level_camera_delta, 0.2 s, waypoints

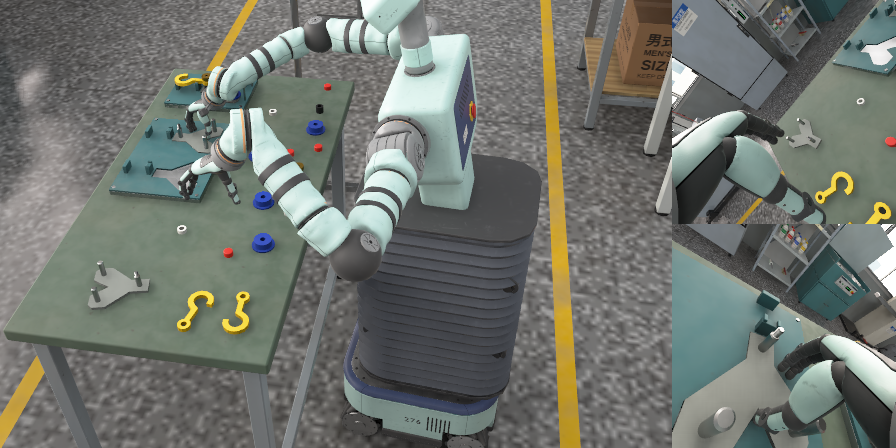R -401 1192 1740, -5 100 -7, -78 0 63, 48, tips 13 9 105, 18 69 105, 4 69 105. L -261 934 1145, 0 100 0, 96 0 -26, 81, tips 13 10 103, 18 -89 104, 3 -89 105. Base. Camera 2022, -1 66 75, 100 2 0

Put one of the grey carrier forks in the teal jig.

R501499501500500500501t499500500i500500500m500501500 L500500500 B500500500
